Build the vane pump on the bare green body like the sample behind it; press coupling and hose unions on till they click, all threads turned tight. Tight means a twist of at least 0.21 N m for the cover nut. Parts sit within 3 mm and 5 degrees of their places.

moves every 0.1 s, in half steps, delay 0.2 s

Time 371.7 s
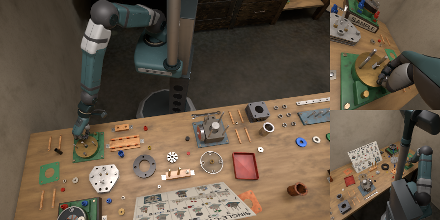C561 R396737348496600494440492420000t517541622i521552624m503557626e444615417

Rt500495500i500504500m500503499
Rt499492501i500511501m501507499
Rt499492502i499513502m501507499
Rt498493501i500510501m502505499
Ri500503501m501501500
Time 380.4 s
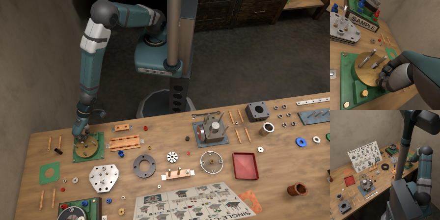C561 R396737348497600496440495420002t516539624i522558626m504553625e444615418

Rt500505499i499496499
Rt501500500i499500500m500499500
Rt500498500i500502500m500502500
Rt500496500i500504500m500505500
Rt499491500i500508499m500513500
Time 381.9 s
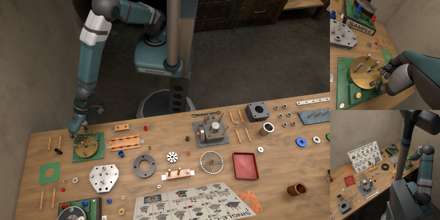C561 R395727348497600496440495420022t515529624i522566625m504565625e446609421

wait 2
Rt500495501i499506502m500496498
Rt500483502i498519503m501485486
Rt500470501i496531500m502477467
Rt500466498i495532496m502482460
Rt501475496m501493469
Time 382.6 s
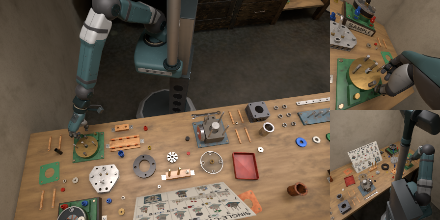C561 R395727348497600496440495420039t515513627i520584628m505549609e446609422

Rt500487497
Ri499503499m500500494
Rm500501496
Rm500501496
hold
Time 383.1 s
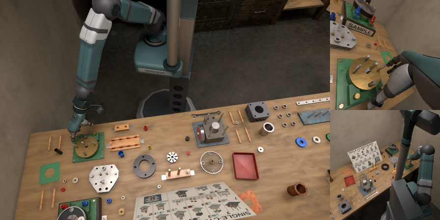C561 R395727348497600496440495420071t515488623i516605624m506542577e446609422

hold
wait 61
R500468500
R503440499t500505501i500490502
R520434489505490502500t500511501i500482502
R540446478511478505500t500514501
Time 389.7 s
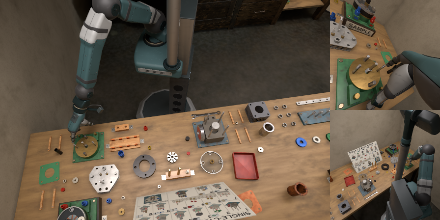C561 R395724348497600496440495420071t515488623i515605624m506543574e447608422

R553464469514470508500t500513500i500488500
R558480467514468508500t500512500i500489500
R560488468514466508500t500512500i500489500
R561490470514466508500t500512500i500490500
R563488471514466508500t500511500i500495500
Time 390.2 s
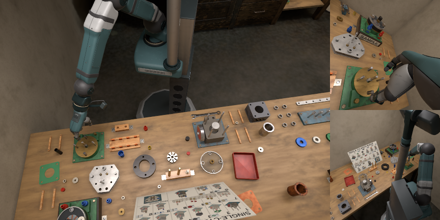C561 R407712342491599505460501409040t515507624i515582626m506543574e456601424

R562486473514466508500t500499500
R563486475512466507500t500503500i500493499m500500498
R563486475511468509500t500499500i500499500m500501500
R564486478511466509500t500505499i500496499m500500499
R564486480512468507500t500503500i500502500m500500501
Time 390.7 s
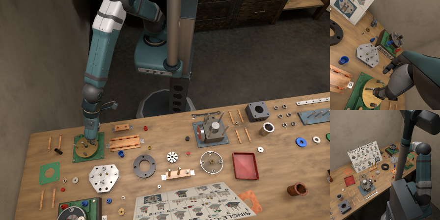C561 R421709336480597512487510401028t515516625i516574626m506543574e461601422

R553488484510474507500t500504500i500497500
R538492488507480505500t500506499i500494499m500500498
R522496494t500501500i500501500m500500501
R510498498500496500500t500499500
hold
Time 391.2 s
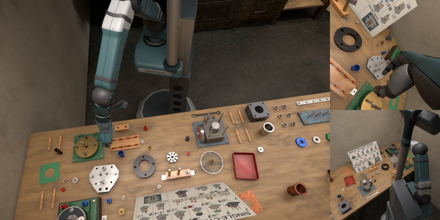C561 R434705331470594514512518402020t515522624i516570625m506543573e467600420

R500500500500500500500i499502500
hold
B504500505
B510500513
B518500524
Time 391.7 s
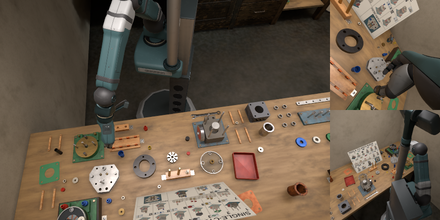C561 R436705331469594514514519403023t515521624i515573625m506543575e467600420

R500500500 B525501534
B532501544
B538502551
B544502558
R500500500 B549503564
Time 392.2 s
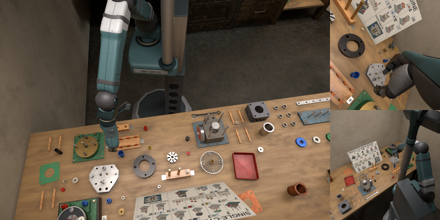C561 R441705325468594510527519405023t515521624i515573625m506543575e460600418

B553503570
B556504574
R502500501 B559504578
B561505581
B562505581
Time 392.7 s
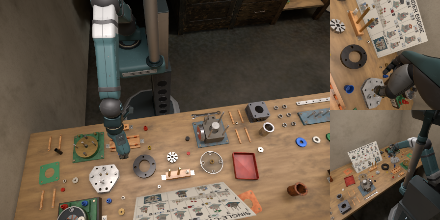C561 R453705316467594501551519416023t515521624i515573625m506543575e447600411

B562505581
B561505579
B558505576
B555504572
B553504568
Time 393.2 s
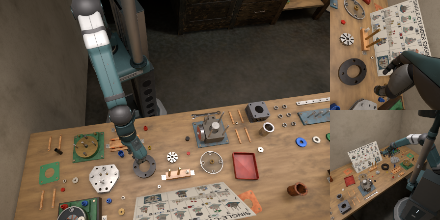C561 R467705311468594492572519433023t515521624i515573625m506543575e437600401

B548503563
R500500500 B543503556
B537502547
R502500501 B530502539
R498500499 B523502530
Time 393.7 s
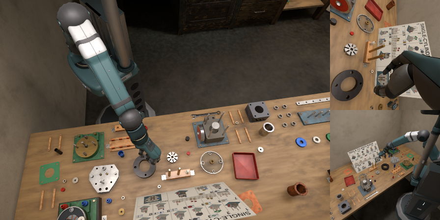C561 R480705309471594484586519452023t515521624i515573625m506543575e429600389

B517501522
B509501511
R498500499
hold
hold
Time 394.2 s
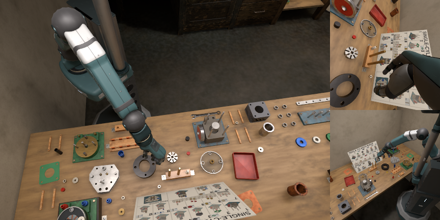C561 R484705308472594482589519459023t515521624i515573625m506543575e426600383

hold
hold
hold
hold
hold
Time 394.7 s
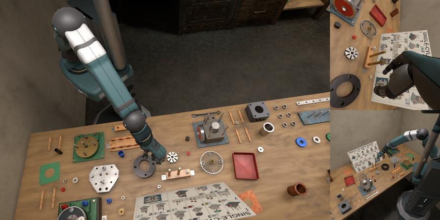C561 R484705309472594482589519459023t515521624i515573625m506543575e426600384

hold
R496532498500502500500 B500500500
R493566497503506499500
R492592494503508499500
R490604493503508499500
R489608495503508499500
